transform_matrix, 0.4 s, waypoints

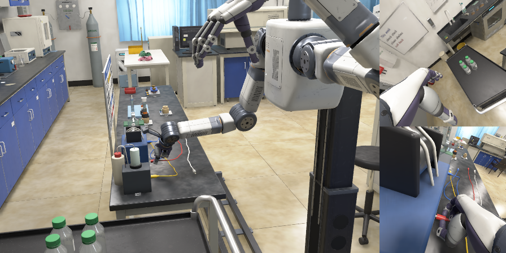R 532 -383 30, 34 -3 -94, -9 -100 0, 2, tips 17 34 106, 18 58 108, 7 45 64, -10 42 57, -22 41 52. L 382 434 605, 0 0 -100, -100 0 0, 96, tips 15 12 123, 21 -106 124, 4 -106 125, -13 -107 122, -28 -104 102. Base. Camera 555 1208 725, -11 -94 -32, -99 13 -3
right matrix: 0.937 -0.088 0.339 0.532 -0.083 -0.996 -0.028 -0.383 0.340 -0.002 -0.940 0.030; gripper: 0.002; thumb: 0.017 0.034 0.106; index: 0.018 0.058 0.108; middle: 0.007 0.045 0.064; ring: -0.010 0.042 0.057; little: -0.022 0.041 0.052
left matrix: 0.000 -1.000 0.000 0.382 -1.000 0.000 0.001 0.434 -0.001 0.000 -1.000 0.605; gripper: 0.096; thumb: 0.015 0.012 0.123; index: 0.021 -0.106 0.124; middle: 0.004 -0.106 0.125; ring: -0.013 -0.107 0.122; little: -0.028 -0.104 0.102
base: 0.000 0.000 0.000

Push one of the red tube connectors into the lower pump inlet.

right matrix: 0.936 -0.095 0.339 0.536 -0.090 -0.996 -0.030 -0.382 0.341 -0.002 -0.940 0.030; gripper: 0.000; thumb: 0.019 0.041 0.103; index: 0.019 0.049 0.103; middle: 0.007 0.045 0.063; ring: -0.010 0.043 0.055; little: -0.022 0.042 0.051
left matrix: 0.000 -1.000 0.000 0.382 -1.000 0.000 0.001 0.434 -0.001 0.000 -1.000 0.604
